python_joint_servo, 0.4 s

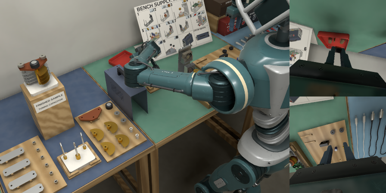R joints 91 58 -87 91 -89 94 -147, 494 -333 157, 0 0 -100, 0 -100 0, 35. L joints 83 33 -101 82 41 -52 -108, 666 172 71, 71 1 -70, 0 100 0, 18. Torso joints 436. Base. Camera -459 839 1001, 63 -40 -67, -57 -82 -4
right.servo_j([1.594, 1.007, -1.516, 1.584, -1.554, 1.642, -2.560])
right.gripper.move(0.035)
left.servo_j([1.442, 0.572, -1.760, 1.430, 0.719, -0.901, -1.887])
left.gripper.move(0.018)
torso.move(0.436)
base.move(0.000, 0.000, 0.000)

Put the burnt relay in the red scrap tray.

left.servo_j([1.338, 0.457, -1.758, 1.173, 0.588, -0.732, -1.845])
left.gripper.move(0.000)
